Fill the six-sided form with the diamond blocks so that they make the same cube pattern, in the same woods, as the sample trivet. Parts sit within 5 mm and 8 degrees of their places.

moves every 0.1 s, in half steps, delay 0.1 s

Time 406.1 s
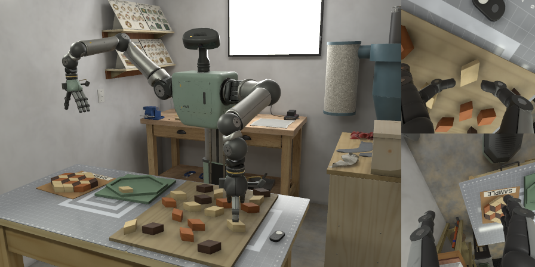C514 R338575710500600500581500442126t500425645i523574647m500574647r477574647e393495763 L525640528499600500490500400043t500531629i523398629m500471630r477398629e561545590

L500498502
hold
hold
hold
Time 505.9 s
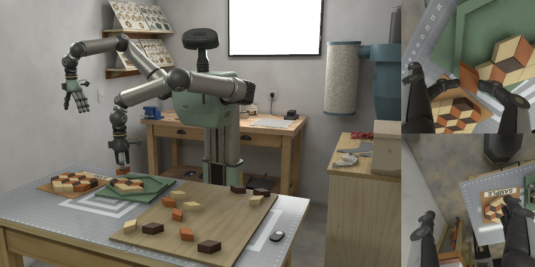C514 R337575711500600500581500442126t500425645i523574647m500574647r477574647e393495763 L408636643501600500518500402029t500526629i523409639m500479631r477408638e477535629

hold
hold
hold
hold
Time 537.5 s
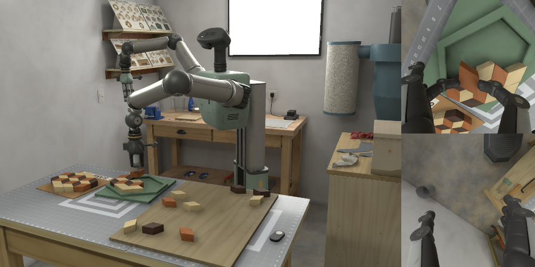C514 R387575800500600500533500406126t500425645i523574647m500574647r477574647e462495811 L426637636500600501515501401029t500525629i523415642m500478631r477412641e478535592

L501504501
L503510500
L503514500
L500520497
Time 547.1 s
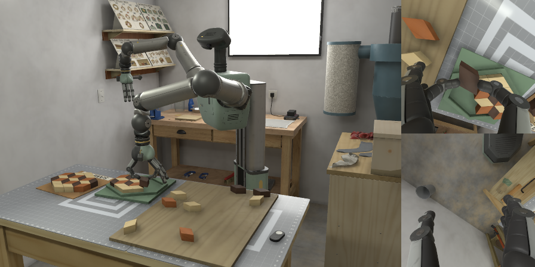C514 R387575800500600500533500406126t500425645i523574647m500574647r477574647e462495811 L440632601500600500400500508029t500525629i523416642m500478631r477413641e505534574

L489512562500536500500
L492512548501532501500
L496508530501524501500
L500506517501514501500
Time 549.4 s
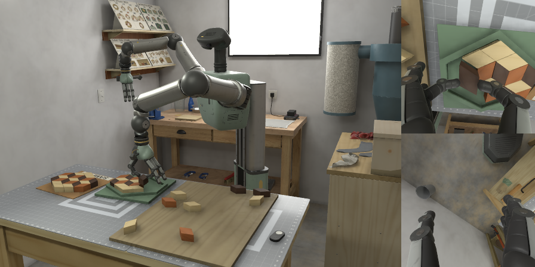C514 R387575800500600500533500406126t500425645i523574647m500574647r477574647e462495811 L437637615500600500407500537029t500525629i523416642m500478631r477413641e495535579

L506504500
L503508500
L503514500
L500516500e490504504
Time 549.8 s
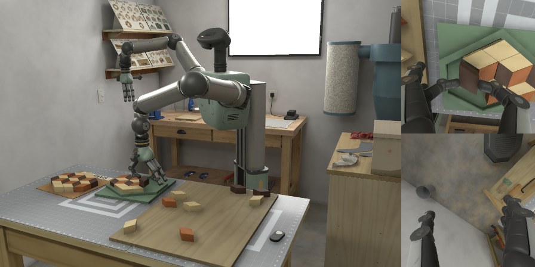C514 R387575800500600500533500406126t500425645i523574647m500574647r477574647e462495811 L437639615501600500407501537029t500525629i523416642m500478631r477413641e494536579

L500514500e487504507
L500514500e489508506
L503516500e492512503
L501512499e494506503
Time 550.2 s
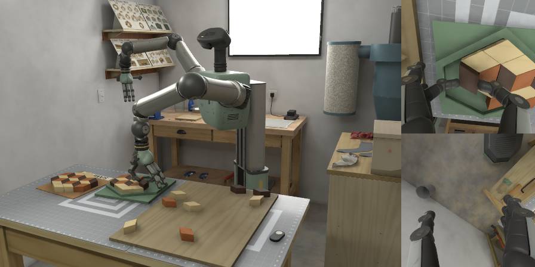C514 R387575800500600500533500406126t500425645i523574647m500574647r477574647e462495811 L437642615501600500407501537029t500525629i523416642m500478631r477413641e492537580

L500508497
L500504497
hold
L503500500m500506497
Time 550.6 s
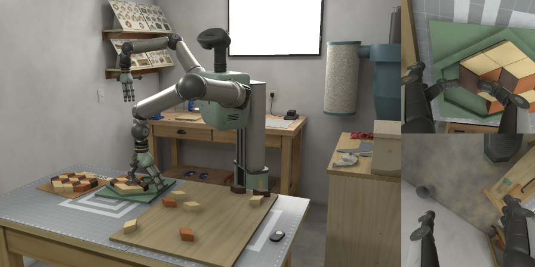C514 R387575800500600500533500406126t500425645i523574647m500574647r477574647e462495811 L437644615501600500407501537029t500525629i523416642m500478631r477413641e492538580

hold
hold
hold
L501498499t500498500m500503499
Lt500500499m500500501
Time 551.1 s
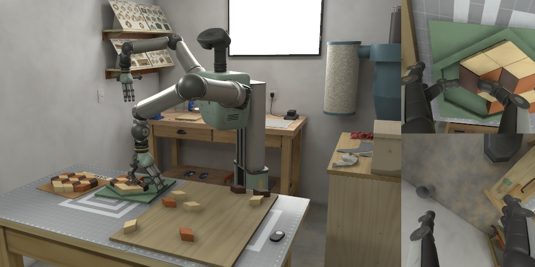C514 R387575800500600500533500406126t500425645i523574647m500574647r477574647e462495811 L437644615501600500407501537029t500526629i523416642m500479631r477413641e492538580

L501498499t500501500m500499500
L501494499
L504486499t500502500i500497498m500497499r500497498
L508478494500498500500t500505500i500490494m500494500r500491494
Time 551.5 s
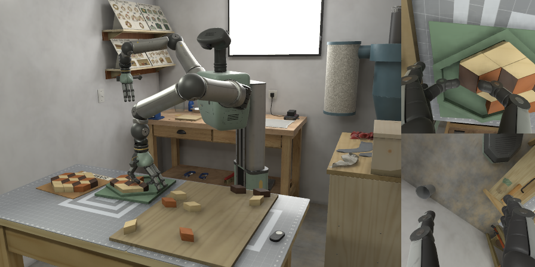C514 R387575800500600500533500406126t500425645i523574647m500574647r477574647e462495811 L436643614501600500407501537031t500526629i523415642m500478631r477413641e492538580

L514472480500492500500t500505500i500489493m500493500r500489492
L521470462500488500500i500490493r500490492
L531474440500488500500i500491493r500492494
L540480425500488500500i500493495r500494495
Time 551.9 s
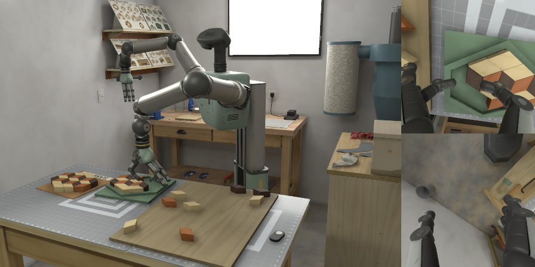C514 R387575800500600500533500406126t500425645i523574647m500574647r477574647e462495811 L439638609501600500405501531042t500530629i523404634m500471631r477402633e497536577

L547486412500486500500i500495496
L549490408500486500500e572504470
L549492408500486500500e565506477
L547492409500486500500e561508481
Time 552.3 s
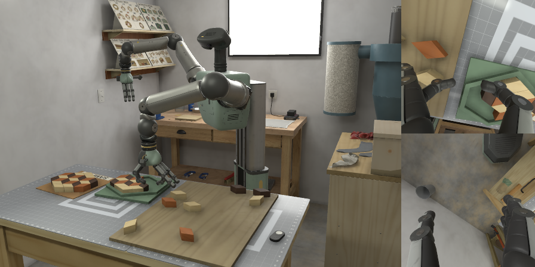C514 R387575800500600500533500406126t500425645i523574647m500574647r477574647e462495811 L449635590500600500402500521043t500531629i523400632m500471631r477398630e512536570

L549494408500486500500
L549496408500486500500i500497498
L547498409499486499500
L549500408499486499500i500496496
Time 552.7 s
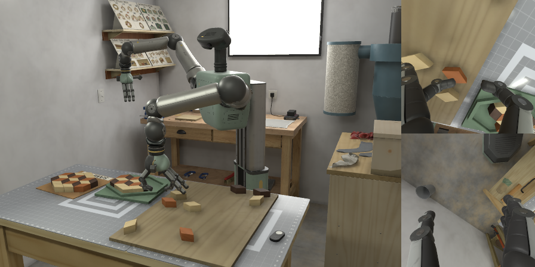C514 R387575800500600500533500406126t500425645i523574647m500574647r477574647e462495811 L459634570500600501401500511043t500531629i523400632m500471631r477398630e527539566

L547500409500486500500i500498498
L547500409500486500500e531508497
L547502409497486500500
L546502410497486500500
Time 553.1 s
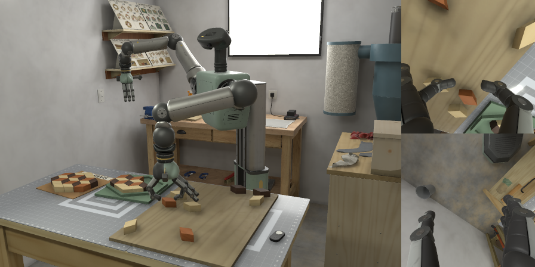C514 R387575800500600500533500406126t500425645i523574647m500574647r477574647e462495811 L468635549500600501400500501043t500531629i523398629m500471631r477398630e536543565

L547504409499486499500
L546506410500486500500
L544510415500486500500
L542512420497486500500
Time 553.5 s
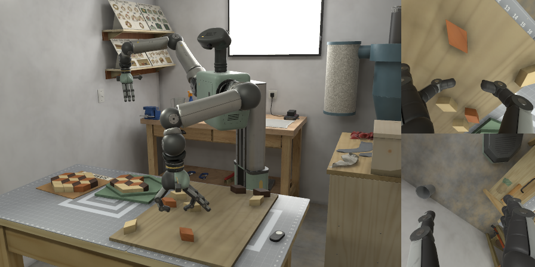C514 R387575800500600500533500406126t500425645i523574647m500574647r477574647e462495811 L478636529500600501401500490043t500531629i523398629m500471631r477398630e539545564

L535512436497486500500
L528512452497488500500
L517510472500492500500
L510508484500494500500
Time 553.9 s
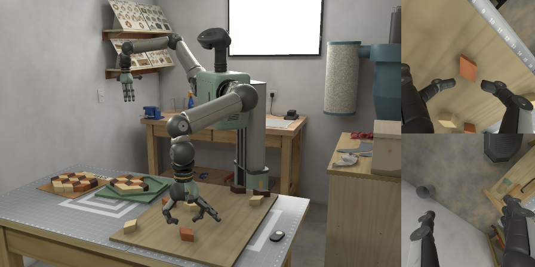C514 R387575800500600501533501406126t500425645i523574647m500574647r477574647e462495811 L485639516500600501402500481043t500531629i523398629m500471631r477398630e537547564

hold
hold
hold
hold
hold
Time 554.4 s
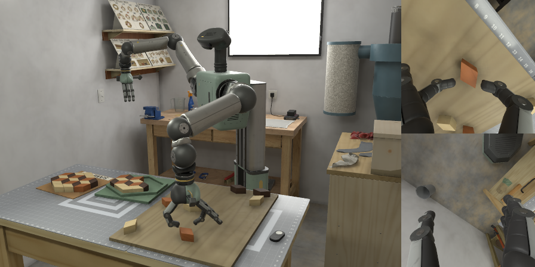C514 R387575800500600501533500406126t500425645i523574647m500574647r477574647e462495811 L485640514500600501402500479043t500531629i523398629m500471631r477398630e535547564

hold
L500498506
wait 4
L501498501
hold
hold
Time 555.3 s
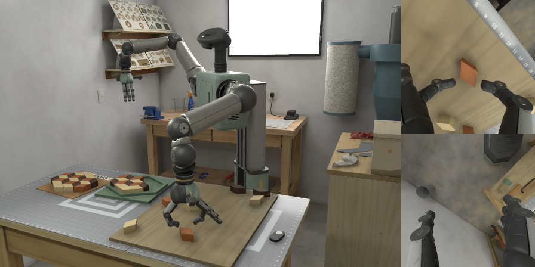C514 R387575800500600501533500406126t500425645i523574647m500574647r477574647e462495811 L485640515500600501402500479043t500531629i523398629m500471631r477398630e535547564

L501510501499502501500
L501522501e496516499
L503524503e493522499
L501520501t500497500m500502500e496512499
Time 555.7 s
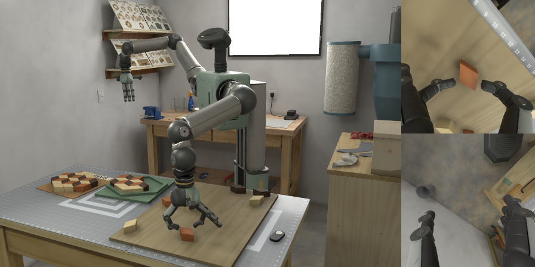C514 R387575800500600501533500406126t500425645i523574647m500574647r477574647e462495811 L485644515500600500402500480043t500531629i523398629m500471631r477398630e536549564

L501512501t500494500m500505500
Lt500494500m500505500
Lm500505500
Lt500497500m500505500
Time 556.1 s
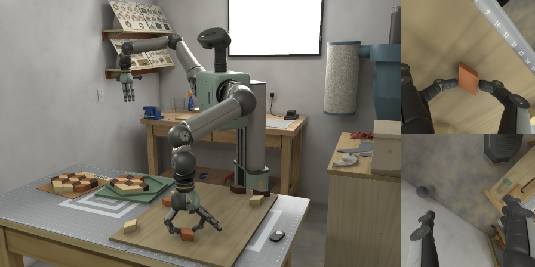C514 R387575800500600501533500406126t500425645i523574647m500574647r477574647e462495811 L485646515500600500402500480034t500527629i523398629m500475631r477398630e535550564

Lt500498500m500505500
Lt500502499m500501499
L501500501t500500499i500503503m500504498r500503502
Lt500499498i500506505r500506505
Lt500497499i500506505m500505499r500506505
Li500506505r500506505
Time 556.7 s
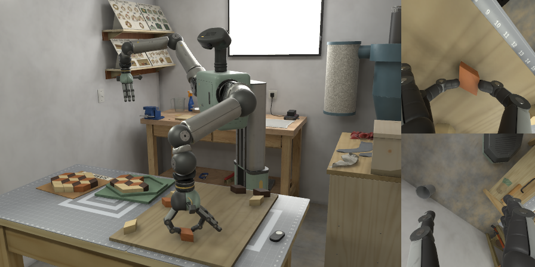C514 R387575800500600501533500406126t500425645i523574647m500574647r477574647e462495811 L485646515500600500402500480031t500526629i523400631m500478630r477401632e535550564

Li500506505r500506505
L501496501t500497499i500506504r500507505
L501490501i500502502m500504499r500504503
L503474503t500496499i500501500m500505499r500501501
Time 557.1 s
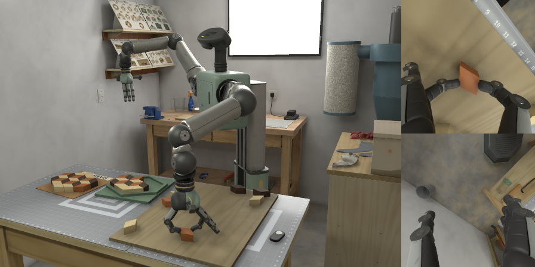C514 R387575800500600501533500406126t500425645i523574647m500574647r477574647e462495811 L485646515500600500402500480030t500526629i523407637m500479630r477408638e535550564

L501460504i500502501m500505498r500501501
L499452510499496499500i500503502r500500499
L496452518499488499500i500505503r500499499
L488464535500478500500
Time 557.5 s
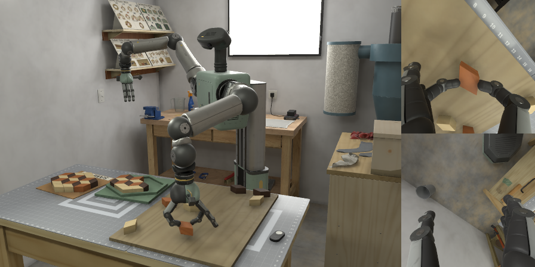C514 R387575800500600501533501406126t500425645i523574647m500574647r477574647e462495811 L485639515500600500402500479029t500526629i523410639m500479631r477409639e537548564

L479476555500468500500
L471484575500462500500i500502501
L467486591500462500500
L464488596500462500500
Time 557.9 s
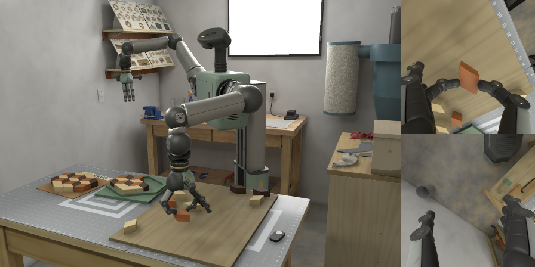C514 R387575800500600501533501406126t500425645i523574647m500574647r477574647e462495811 L480633526500600499409500458029t500526629i523414641m500479631r477411640e541548564

L463490598500462500500
L461494599501460501500
L461494597501460501500e473486502
L463496595501462501500e470482502
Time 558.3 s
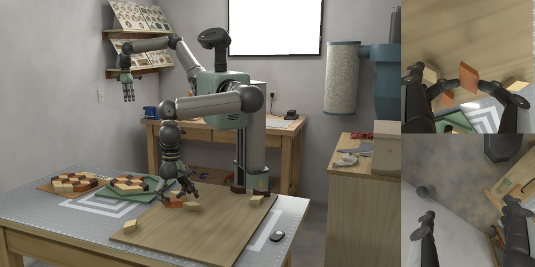C514 R387575800500600501533500406126t500425645i523574647m500574647r477574647e462495811 L472631547500600499425499433029t500526629i523415641m500479631r477411640e541548564

L461496597501462501500
L461500599503462500500e453480505
L463502598501462501500e448476508
L463502595500460500500e444478509
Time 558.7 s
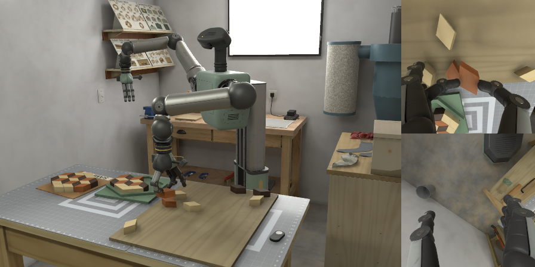C514 R387575800500600501533501406126t500425645i523574647m500574647r477574647e462495811 L463631568500600499447500415029t500526629i523415641m500479631r477411640e534544565

L464504596500460500500e435484512
L464504596501462501500e431488516
L461504597501462501500e431478519
L465508592501462501500e428476525
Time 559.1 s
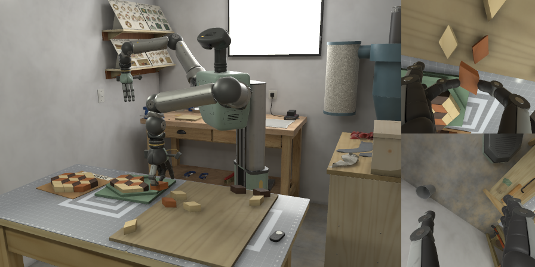C514 R387575800500600501533500406126t500425645i523574647m500574647r477574647e462495811 L455632589500600499474499403029t500526629i523415641m500479631r477411640e521540567

L467510585501462501500e430486526
L474512570501464501500e441496523
L481512554501468501500
L490510533501476501500
